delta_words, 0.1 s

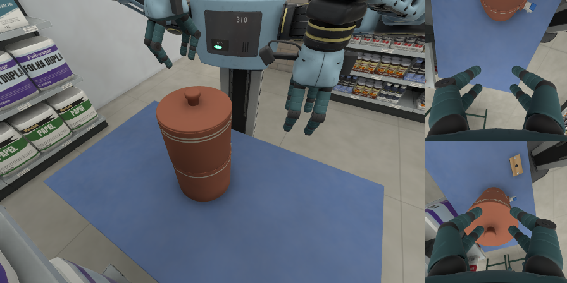R -97 187 467, 1 100 -2, 78 0 62, 44, tips 19 -30 131, 19 31 131, -19 30 131, -19 -30 131. L 158 247 299, 0 100 0, 29 0 96, 50, tips 19 33 131, 19 -33 131, -19 -33 131, -19 34 131. Base. Camera 596, -4 72 69, 100 5 0

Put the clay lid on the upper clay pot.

done
